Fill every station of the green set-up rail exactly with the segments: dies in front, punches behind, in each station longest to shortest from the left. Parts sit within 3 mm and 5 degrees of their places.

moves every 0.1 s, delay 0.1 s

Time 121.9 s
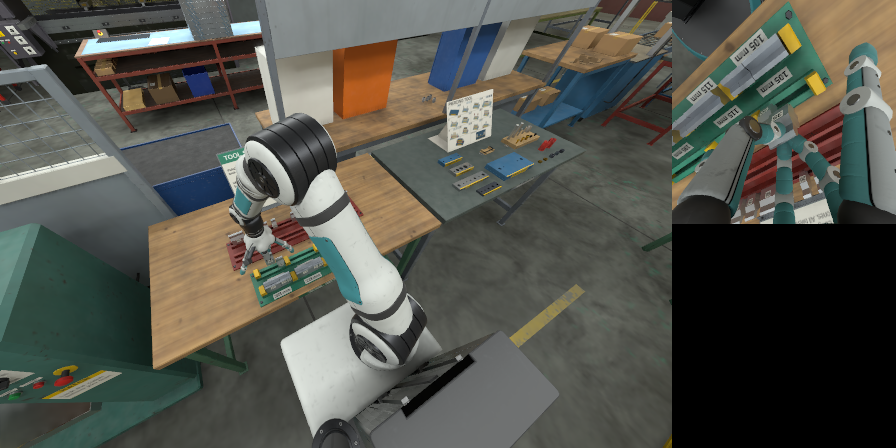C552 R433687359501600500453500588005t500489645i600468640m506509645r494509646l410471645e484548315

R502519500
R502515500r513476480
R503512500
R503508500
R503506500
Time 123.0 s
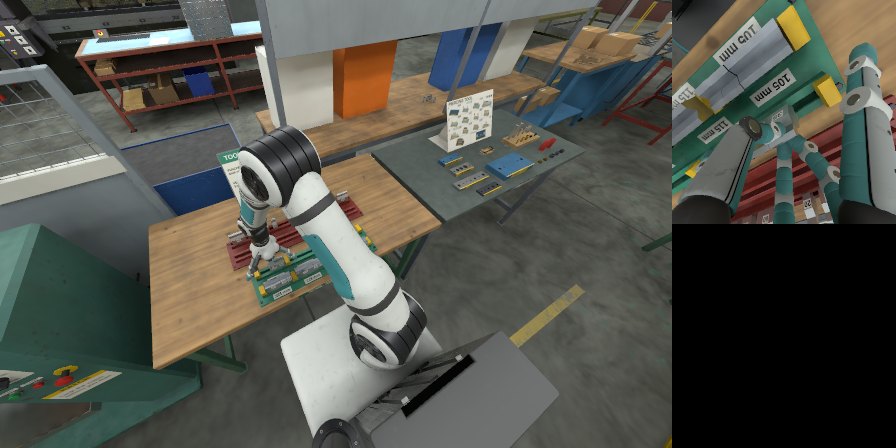C552 R434701360500600500453500588005t500489645i600468640m506509645r494508646l410471645e479555320

R502501500t500499500m500499500r500499500
Rm500501500r500501500
Rm500501500r499501500
Rt500501499m500501499
Rt500500499r499501499
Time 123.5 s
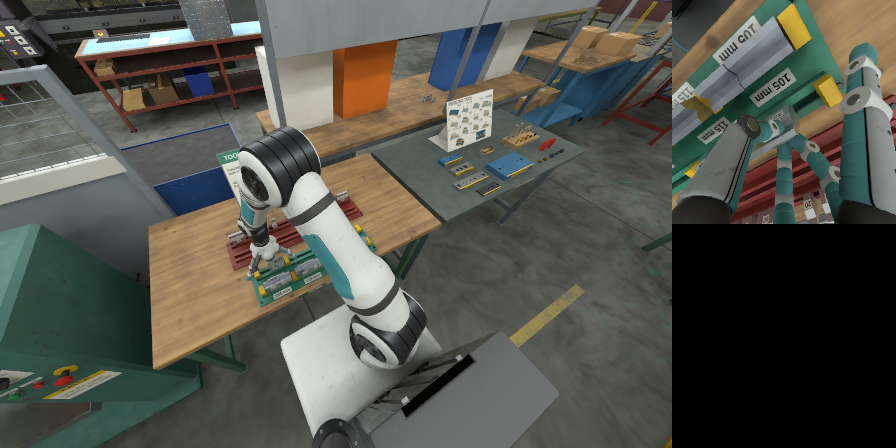C552 R434701360500600500453500588009t500486646i600468640m508510646r493510646l410471645e478555321

R501498499t500499499m501501499
R501490499t500499499r499501500
R501480501m500501500
R498474510
R493473521t500500501i505498496m501501501r499502501l491497495
R488482533t500499501i506498496m501502501r498502500l487496492
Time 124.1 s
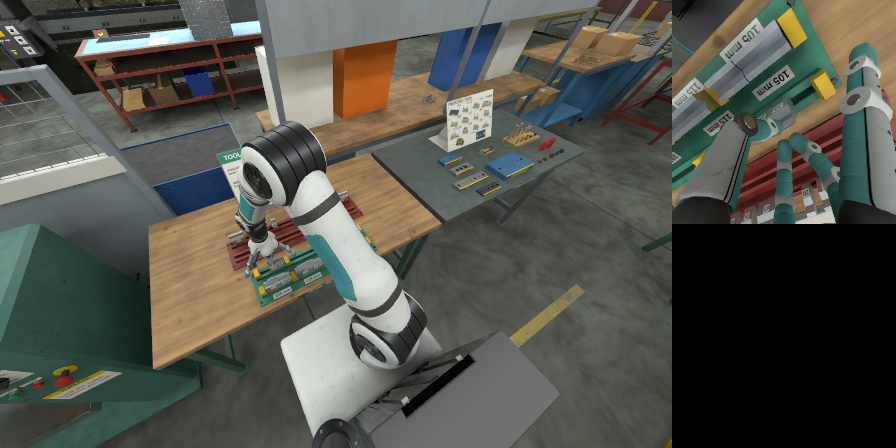C552 R434694361500600500453500588012t500485645i600468640m508511645r492511646l410471645e481552319

R485492541t500499501i510496492r498502500l484495490
R483498544t500499501l487496491
R483499544t500499501i506498495r499501501l490497492
R484499544i504499496
R485499544i503499497l497499497
